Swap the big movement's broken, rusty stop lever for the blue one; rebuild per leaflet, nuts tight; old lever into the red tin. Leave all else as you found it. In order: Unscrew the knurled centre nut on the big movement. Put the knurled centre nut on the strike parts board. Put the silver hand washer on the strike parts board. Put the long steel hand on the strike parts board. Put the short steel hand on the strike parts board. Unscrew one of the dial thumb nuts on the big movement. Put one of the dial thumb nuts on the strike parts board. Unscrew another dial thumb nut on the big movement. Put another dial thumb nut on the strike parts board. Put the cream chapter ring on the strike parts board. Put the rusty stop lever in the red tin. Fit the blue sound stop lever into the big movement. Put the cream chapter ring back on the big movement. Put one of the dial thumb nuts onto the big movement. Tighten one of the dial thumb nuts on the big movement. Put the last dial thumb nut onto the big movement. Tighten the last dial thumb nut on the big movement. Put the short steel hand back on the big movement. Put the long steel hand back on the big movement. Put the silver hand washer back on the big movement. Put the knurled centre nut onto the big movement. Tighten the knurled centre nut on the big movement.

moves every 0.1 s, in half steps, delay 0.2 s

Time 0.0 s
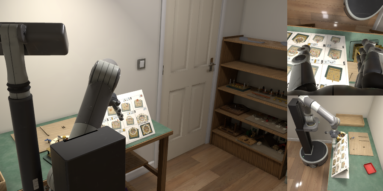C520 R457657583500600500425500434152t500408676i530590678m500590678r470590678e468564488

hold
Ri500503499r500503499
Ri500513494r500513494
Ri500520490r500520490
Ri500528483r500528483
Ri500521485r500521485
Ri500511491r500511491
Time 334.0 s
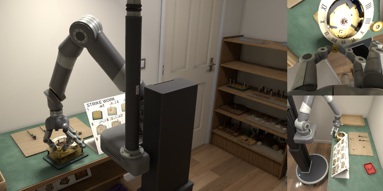C520 R401675545500600500597501524020t500477676i530611668m500520678r470619662e449527511

R502496500500496498500t500499500i500501500m500501500r500501500
R502496500500480500500t500498500m500502500r500501500
R500496500500460500500t500497500i500499501m500504500
R500496502500430500500t500496500m500505500
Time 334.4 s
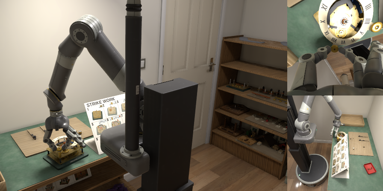C520 R401675545500600500596500528023t500475676i530612667m500521678r470619662e449526510

R500498502500406500500t500496500i500506495m500505500r500502499
R500500502500396500500i500506495r500503497
R500500500500396500500i500505496r500504496
R498500500500396500500i500513489
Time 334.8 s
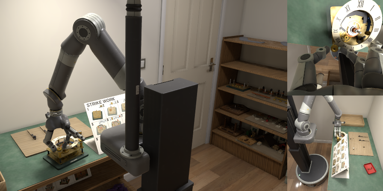C520 R401674546500600500564500577032t500471676i530612667m500526678r470620661e450525516

R500500500500396500500r500502498
R500500500500396500500i500510491
R500500500500396500500i500505496r500501499
R498500500500396500500i500505496
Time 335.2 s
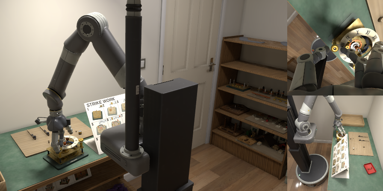C520 R401674545500600500488500599034t500470676i530621661m500527678r470624657e452524523

R498498500500396500500i500503497
R500498500500396500500i500503497
R500500500500396500500i500501499
R500500500500396500500
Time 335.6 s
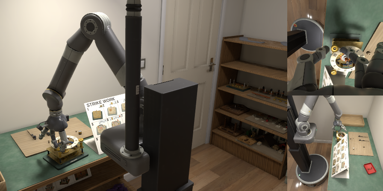C520 R400674545500600500420500559034t500470676i530623658m500527678r470625657e455524531

R500500500500396498500
R500500498500396498500
R500500498500396500500
R502500499500396500500
